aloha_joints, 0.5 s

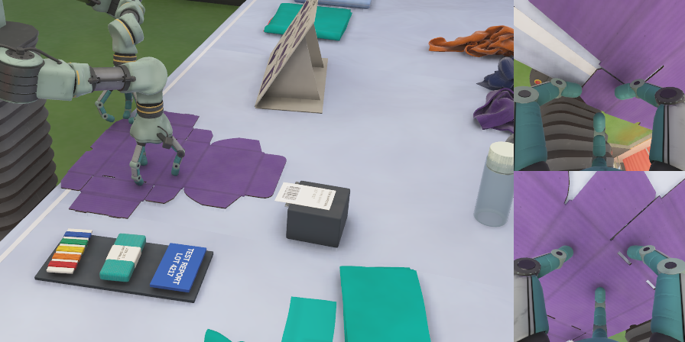R joints 81 15 -97 67 -123 94 9, 580 -78 817, -1 0 -100, -96 -29 1, 85, tips 0 -50 146, 44 26 146, -43 27 146. L joints 57 46 -73 120 -137 95 22, 401 145 810, 1 -27 -96, 95 -30 9, 48, tips 0 31 133, 31 -17 134, -26 -15 133. Torso joints 347. Base. Camera 1156 -1378 1656, -21 83 -51, 97 26 3
[1.001, 0.800, -1.281, 2.090, -2.390, 1.662, 0.392, 0.34, 0.000, 0.031, 0.133, 0.031, -0.017, 0.134, -0.026, -0.015, 0.133, 1.416, 0.255, -1.689, 1.177, -2.140, 1.642, 0.155, 0.60, 0.000, -0.050, 0.146, 0.044, 0.026, 0.146, -0.043, 0.027, 0.146, 0.347, 0.000, 0.000, 0.000]

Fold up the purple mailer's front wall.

[0.676, 0.981, -0.925, 2.001, -1.776, 1.186, 0.049, 0.23, 0.000, 0.031, 0.132, 0.024, -0.014, 0.131, -0.027, -0.016, 0.133, 1.382, 0.255, -1.692, 1.166, -2.153, 1.607, 0.165, 0.60, 0.000, -0.052, 0.147, 0.042, 0.024, 0.148, -0.046, 0.023, 0.148, 0.346, 0.000, 0.000, 0.000]
